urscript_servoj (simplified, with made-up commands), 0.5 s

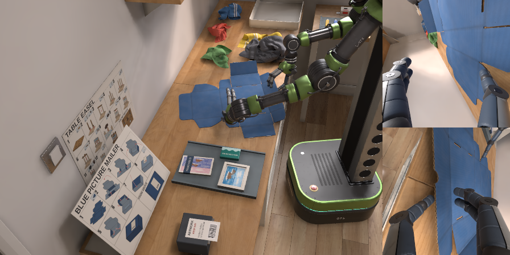R joints -2 -27 107 16 -78 -21, 367 -126 36, 63 41 -66, 70 7 71, 37, tips 0 -32 145, 12 22 146, -12 23 146. L joints 1 23 52 36 -61 -110, 628 45 88, 12 -94 -31, 30 34 -89, 126, tips 0 75 145, 12 -74 147, -12 -74 146. Torso joints 719. Base. Camera 714 1349 1221, 5 -72 -70, -100 2 -10
right: servoj([-0.0356, -0.4695, 1.8688, 0.2802, -1.3644, -0.3604])
right: rq_move(179)
right: set_thumb([0.000, -0.032, 0.145])
right: set_index([0.012, 0.022, 0.146])
right: set_middle([-0.012, 0.023, 0.146])
left: servoj([0.0228, 0.3956, 0.9050, 0.6230, -1.0715, -1.9148])
left: rq_move(0)
left: set_thumb([0.000, 0.075, 0.145])
left: set_index([0.012, -0.074, 0.147])
left: set_middle([-0.012, -0.074, 0.146])
set_torso([0.719])
set_base([0.000, 0.000, 0.0000])

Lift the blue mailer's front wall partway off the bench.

right: servoj([-0.0398, -0.5358, 1.9185, 0.2720, -1.3369, -0.3758])
right: rq_move(177)
right: set_thumb([0.000, -0.031, 0.146])
right: set_index([0.012, 0.025, 0.146])
right: set_middle([-0.012, 0.025, 0.146])
left: servoj([0.0289, 0.3787, 0.9124, 0.6596, -1.0400, -1.9581])
left: set_middle([-0.012, -0.074, 0.147])
